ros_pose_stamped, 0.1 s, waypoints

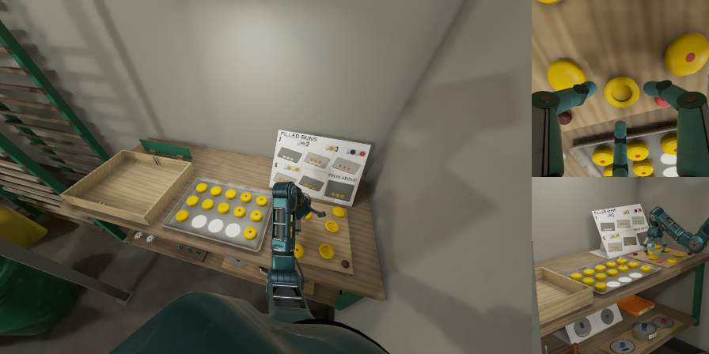R 443 270 856, 0 0 -100, -97 23 0, 71, tips 0 -45 152, 38 22 152, -38 22 152. Base. Head 47 45. Camera 85 59 1518, 48 52 -71, 74 -68 0
pose: {position: {x: 0.4432, y: 0.2699, z: 0.8559}, orientation: {x: -0.620, y: 0.785, z: -0.001, w: 0.001}}
gripper: {position: 0.0715}
thumb: {thumb_x: 0.0000, thumb_y: -0.0445, thumb_z: 0.1521}
index: {index_x: 0.0377, index_y: 0.0218, index_z: 0.1524}
middle: {middle_x: -0.0381, middle_y: 0.0220, middle_z: 0.1521}
base: {forward: 0.0000, left: 0.0000, turn_left: 0.000}
head: {pan: 0.828, tilt: 0.787}

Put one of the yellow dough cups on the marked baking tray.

pose: {position: {x: 0.4420, y: 0.2689, z: 0.8283}, orientation: {x: -0.620, y: 0.785, z: -0.001, w: 0.002}}
gripper: {position: 0.0718}
thumb: {thumb_x: 0.0000, thumb_y: -0.0441, thumb_z: 0.1523}
index: {index_x: 0.0376, index_y: 0.0223, index_z: 0.1525}
middle: {middle_x: -0.0380, middle_y: 0.0224, middle_z: 0.1524}
base: {forward: 0.0005, left: 0.0000, turn_left: 0.000}
head: {pan: 0.824, tilt: 0.787}
